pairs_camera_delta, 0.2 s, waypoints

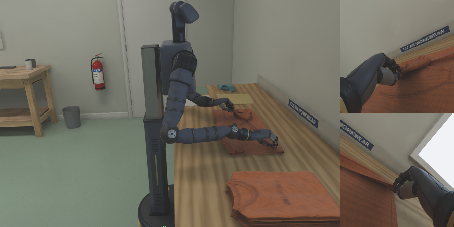R 509 159 1397, 66 71 25, 75 -62 -23, 0, tips 16 44 122, 21 58 125, 4 56 124, -12 53 122, -28 55 109. L 408 -19 1863, 68 69 26, -70 71 -5, 0, tips 15 -44 122, 22 -57 125, 4 -52 124, -12 -51 122, -28 -53 109. Base. Camera 1490, -4 -94 -34

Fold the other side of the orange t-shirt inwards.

R: position x=-4 y=+4 z=+2 rotation rx=+0.2 ry=+0.4 rz=-1.0 thumb thumb_x=+0 thumb_y=+5 thumb_z=-2 index index_x=+0 index_y=-7 index_z=-2 middle middle_x=+0 middle_y=-1 middle_z=-1 little little_x=+0 little_y=+0 little_z=+0 | L: position x=-9 y=+11 z=+4 rotation rx=-0.1 ry=+0.2 rz=-0.4 thumb thumb_x=+2 thumb_y=-7 thumb_z=-3 index index_x=-1 index_y=+7 index_z=-3 middle middle_x=+0 middle_y=+0 middle_z=+0 ring ring_x=+0 ring_y=-1 ring_z=+0 little little_x=+0 little_y=+0 little_z=+0 | base forward=+0 left=+0 turn_left=+0.0
